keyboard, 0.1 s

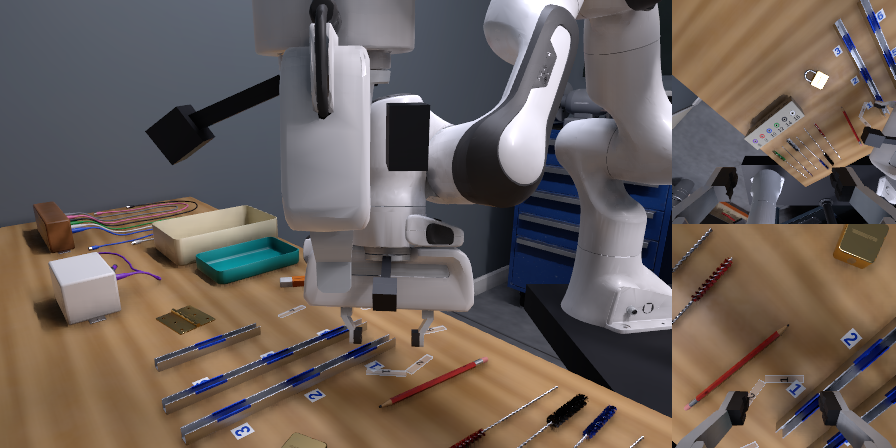R 56 296 513, -3 97 -26, -99 0 13, 60. L 0 95 282, 0 100 0, 5 0 100, 80. Camera 358, -1 29 96, 100 2 0

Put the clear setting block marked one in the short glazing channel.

R> d1 f1 s1
